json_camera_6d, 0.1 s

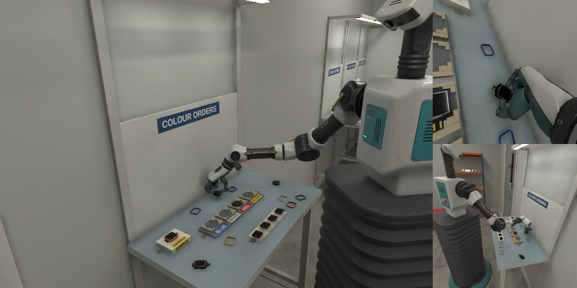R 2 238 1371, 3 94 33, -99 9 -14, 19, tips 17 22 107, 17 69 108, 6 44 68, -10 40 61, -21 40 55. Base. Camera 694, -4 -94 -33
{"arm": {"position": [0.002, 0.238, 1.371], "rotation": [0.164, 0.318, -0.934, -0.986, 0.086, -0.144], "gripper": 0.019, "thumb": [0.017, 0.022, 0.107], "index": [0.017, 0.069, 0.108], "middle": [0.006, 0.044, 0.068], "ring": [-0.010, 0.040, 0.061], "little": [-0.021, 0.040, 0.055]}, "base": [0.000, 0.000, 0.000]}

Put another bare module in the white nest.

{"arm": {"position": [0.012, 0.207, 1.362], "rotation": [0.267, 0.306, -0.914, -0.963, 0.119, -0.241], "gripper": 0.005, "thumb": [0.017, 0.029, 0.105], "index": [0.018, 0.061, 0.105], "middle": [0.006, 0.044, 0.065], "ring": [-0.010, 0.040, 0.058], "little": [-0.021, 0.041, 0.053]}, "base": [0.000, 0.000, 0.001]}
